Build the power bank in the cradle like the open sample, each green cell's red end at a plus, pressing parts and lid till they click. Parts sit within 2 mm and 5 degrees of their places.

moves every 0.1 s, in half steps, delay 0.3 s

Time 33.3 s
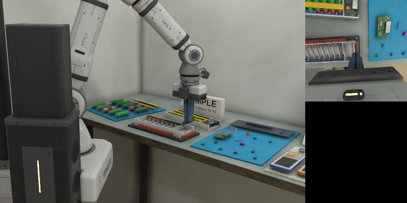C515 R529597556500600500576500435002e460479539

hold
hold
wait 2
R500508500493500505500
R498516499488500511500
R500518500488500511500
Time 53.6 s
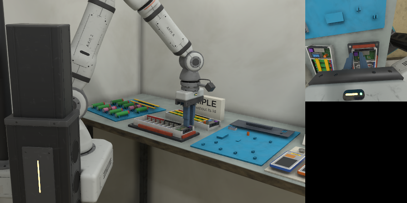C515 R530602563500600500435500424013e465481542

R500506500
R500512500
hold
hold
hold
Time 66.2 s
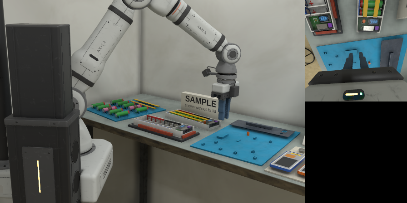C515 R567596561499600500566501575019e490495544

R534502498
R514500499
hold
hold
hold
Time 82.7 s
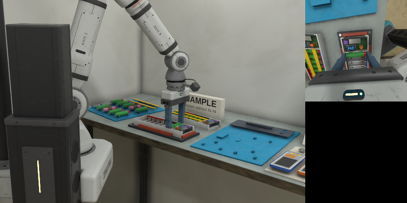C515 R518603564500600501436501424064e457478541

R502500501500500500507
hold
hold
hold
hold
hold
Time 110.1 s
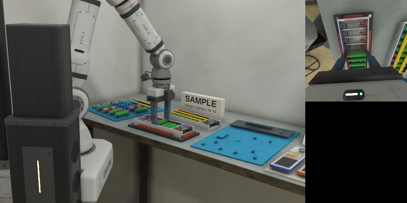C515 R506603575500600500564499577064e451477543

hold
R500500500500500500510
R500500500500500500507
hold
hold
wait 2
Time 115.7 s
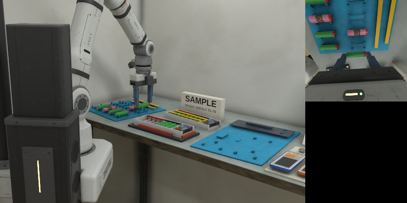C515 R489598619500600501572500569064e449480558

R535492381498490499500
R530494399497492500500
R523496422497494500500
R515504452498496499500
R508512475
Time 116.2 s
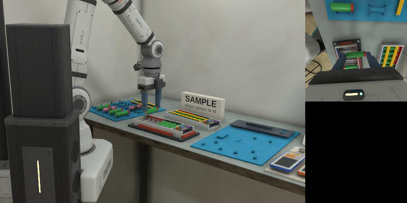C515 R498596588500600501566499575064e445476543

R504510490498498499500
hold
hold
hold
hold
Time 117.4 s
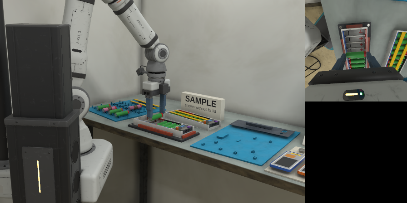C515 R501599579500600500564500577064e446476542

R500516500
hold
hold
hold
hold
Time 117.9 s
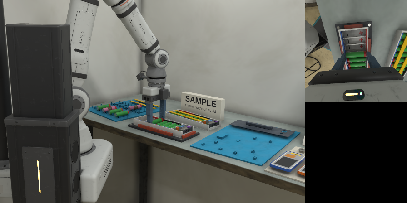C515 R501603579500600500564500577064e449477544

R500500500500500500510
R500500500500500500507
hold
hold
hold
hold
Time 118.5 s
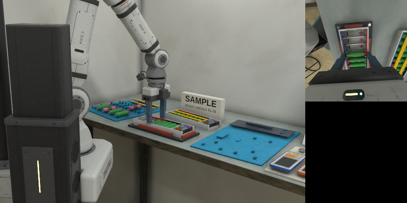C515 R501603579500600500564500577074e449477544

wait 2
R500488500
R499478502
R491472508
R481472518500502500506
R464480535500504500500
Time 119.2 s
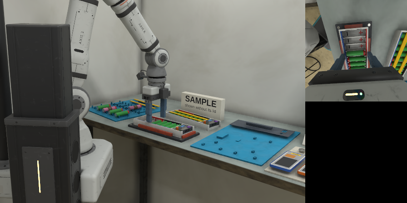C515 R501601579501600500564499577071e447476543

R449492549500506500500
R433496564499508502500
R423496573500510503500
R419494578502510501500
R420494576502510501500
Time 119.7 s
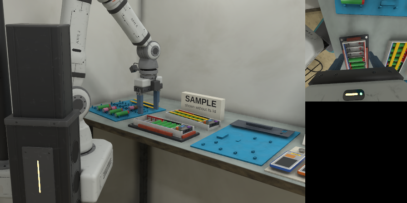C515 R490597590501600500568500574077e441475542

R427496569502510501500
R440496556502508501500
R459496538
R476498524502502501500
R489500512
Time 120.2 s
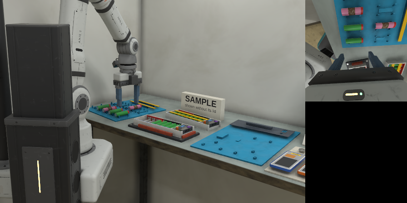C515 R470595609501600500574500567077e438475546

hold
hold
R500500500
hold
hold
hold
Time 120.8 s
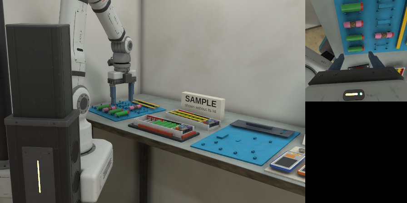C515 R467595612500600500575500567077e438476548

R499510502
R499524502
R499536502499502502500
R497542503
R499536502
R500524500
R500512500
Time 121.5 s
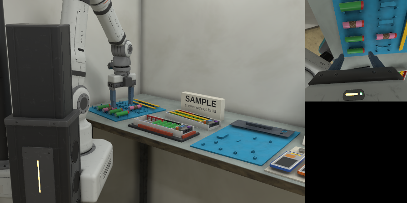C515 R466601612499600500575501566077e440477553

hold
hold
R500498500501500498463
hold
hold
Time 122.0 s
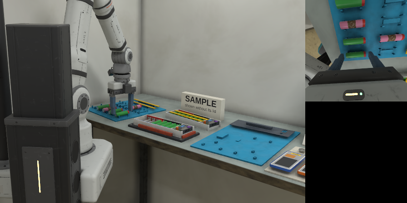C515 R466606613499600500575501566077e441478556

hold
hold
hold
hold
hold
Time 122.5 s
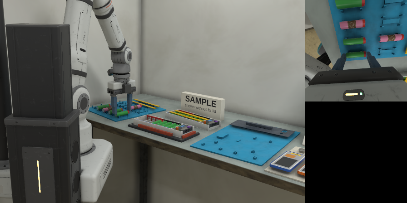C515 R466606613500600500575500566064e441478556

R500490500
R501478498
R509470489
R520470480500498500500
R535478467500494500500
R549488450498492499500
R564492436498492499500
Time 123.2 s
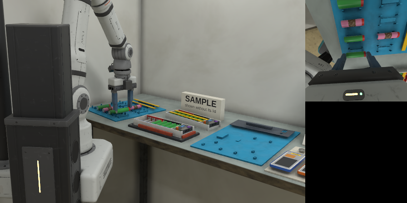C515 R468600611500600501575500566064e440476551

R575490427500490500500
R578490423500488500500
R575490427498490499500
R561492439497492497500
R548496454498494499500
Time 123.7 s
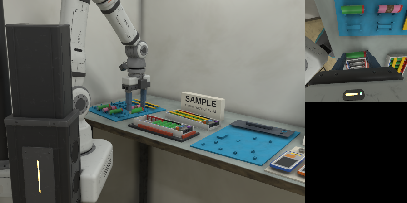C515 R486597593499600501568500573064e440475542

R529504473498496499500
R515512486
R504510495498498499500
R501502498
hold
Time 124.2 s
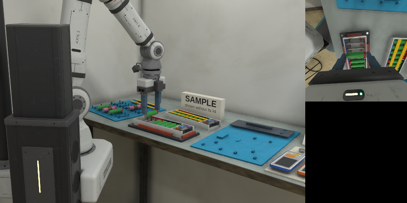C515 R497597583500600500565500576064e443475541

hold
R500500500
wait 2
R500506500
R498514499
R499518502
R499520502
R500518500
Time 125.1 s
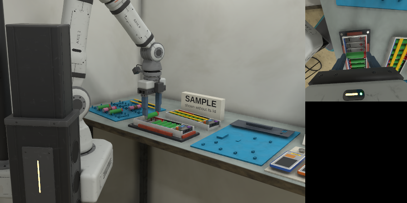C515 R497599583500600500564500576064e444476542

R501514498
hold
R500502500
hold
hold
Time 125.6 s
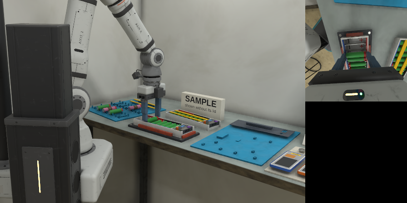C515 R497603582500600500564500576064e447476544

R500500500500500500510
R500500500500500500507
hold
hold
hold
hold
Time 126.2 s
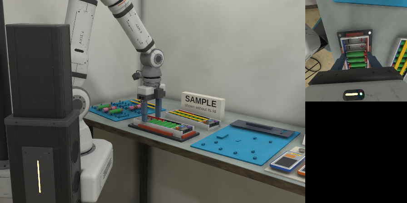C515 R497604583500600500564500576074e447476544

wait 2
R500486500
R497474503
R488472511
R476474524500502500506
R457482543500504500500
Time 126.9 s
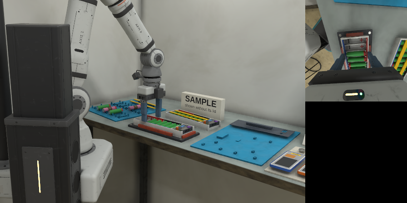C515 R497602583500600500564500576071e445476543

R443492559500506500500
R427496574502508501500
R419496583502510501500
R414494587500510500500
R414496587500510503500
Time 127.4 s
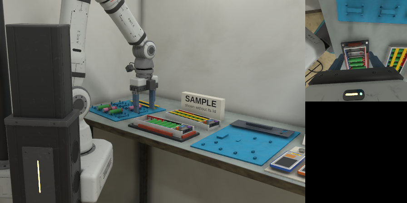C515 R486597594501600500567500574077e440475543

R423496579500508503500
R435496565502506501500
R454498547502506501500
R472498529
R488500514
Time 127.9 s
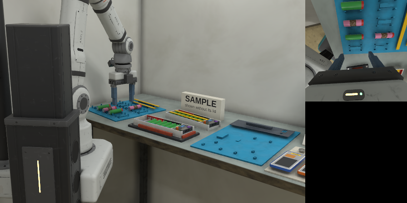C515 R464595616501600499573500568077e438476551

hold
hold
hold
hold
hold
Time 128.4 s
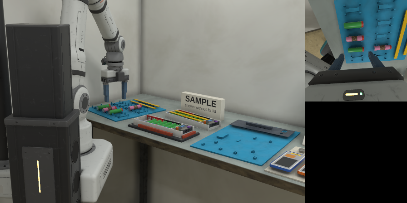C515 R459595621500600500575500567077e437477553

hold
R500510500
R500522500
R500534500
R500540500
R500536500
R500526500
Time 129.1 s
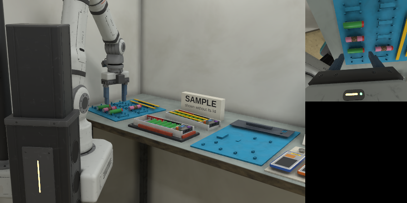C515 R459600621500600500575500567077e438477556

R498512499
hold
hold
R500500500500500500463
hold
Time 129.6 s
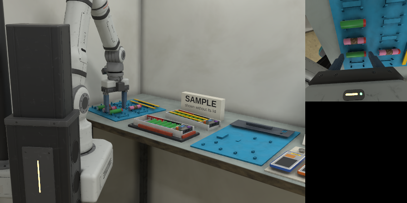C515 R458606621500600500575500567077e440479561

hold
hold
hold
hold
hold
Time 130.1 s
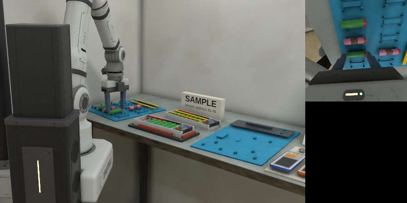C515 R458606621500600500575500567064e440479561

hold
R502486501
R504474498
R511470488
R521474476500498500500
R540480458500494500500
R557488441500492500500
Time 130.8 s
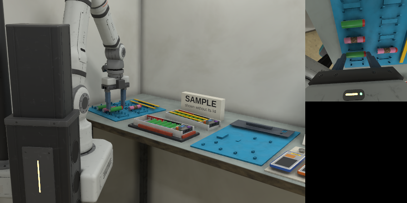C515 R460601620500600500575500567064e439478557

R573490426500492500500
R581490417498492499500
R584490414498490499500
R580492418498490499500
R566492430498492499500
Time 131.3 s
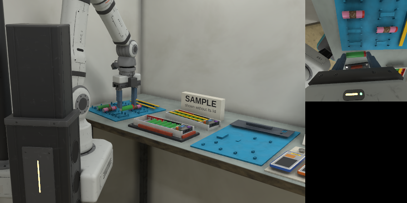C515 R476597603499600501570500572064e440475546

R550496446500494497500
R532504467500496497500
R517512483498498499500
R508510494
hold
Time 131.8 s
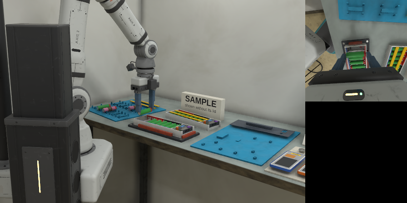C515 R492596587500600501565499576064e441475541

hold
hold
hold
hold
hold
R499506502500498500500
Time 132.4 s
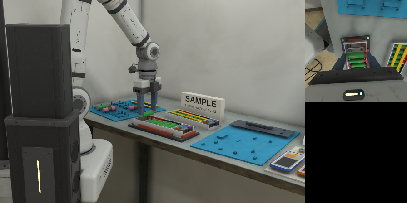C515 R493598586500600500565500576064e442475541

R499514502
R500518500
R500518500
R500518500
R500516500
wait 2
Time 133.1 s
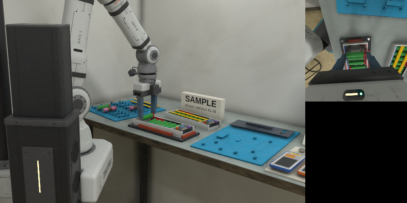C515 R493602586500600500564500577064e445476544

hold
R500500500500500500510
R500500500500500500507
hold
hold
hold
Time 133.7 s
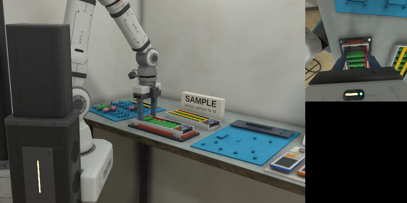C515 R493603586500600500564500577064e446476545

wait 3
R500486500
R499474502
R487470512
R473476527500502500506
R455484548500504500500
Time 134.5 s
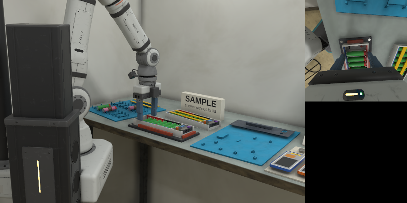C515 R493601586500600500564500577071e444476543

R439492566500506500500
R425496580500508500500
R417498589500508500500
R411496592502506501500
R413496594500506503500
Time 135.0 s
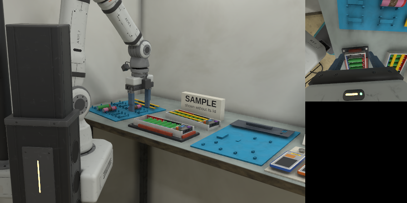C515 R481597598501600500567499574077e439475544

R413496594500508503500
R414496592502508501500
R421496585502508501500
R432498571502506501500
R452500551502504501500
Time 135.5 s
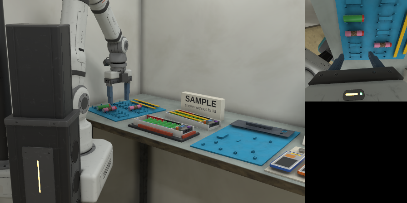C515 R457595623501600499572500569077e437477557

R471500530
R488498514
R496500505
R500500500
hold
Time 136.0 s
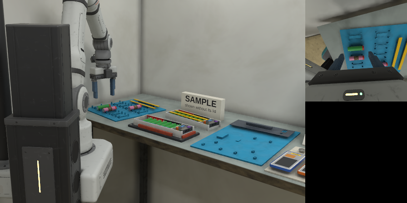C515 R444595638501600500575500567077e434480565

hold
hold
hold
R500510500
R500522500
R500536500
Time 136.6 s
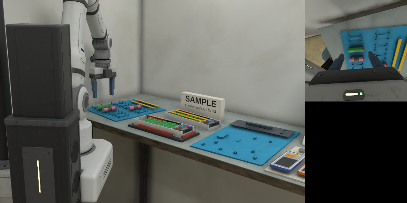C515 R444595638500600500575500567077e434480565

R500542500500502500500
R500536500
R500524500
R501512498
hold
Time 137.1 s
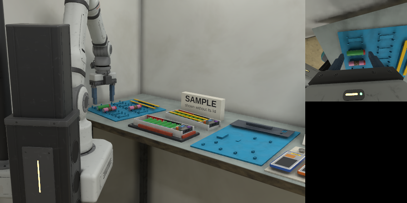C515 R444604638500600500575500566077e435482570

R500500500
R500500500500500500463
hold
hold
hold
hold
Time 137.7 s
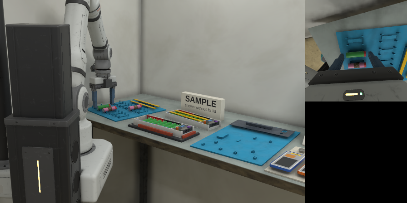C515 R444606638500600500575500566075e435482571

hold
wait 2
R500486500
R501472498
R509468489500498500500
R522470474
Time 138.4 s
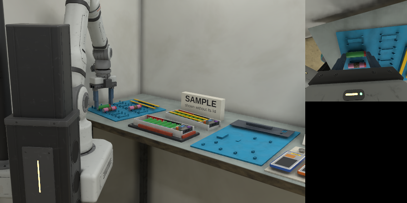C515 R444605638500600500575500566064e435482571

R542478455500496500500
R559488435500494500500
R573494420500494500500
R582494410498492499500
R586494405498492499500
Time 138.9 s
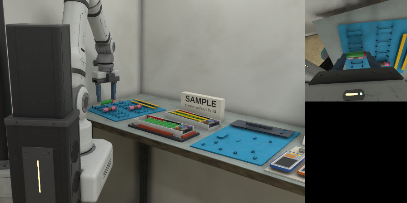C515 R451598630500600500573500568064e437478560

R586494408498492499500
R586494408498492499500
R583494411500492497500
R570494423500492497500
R554496441498494499500
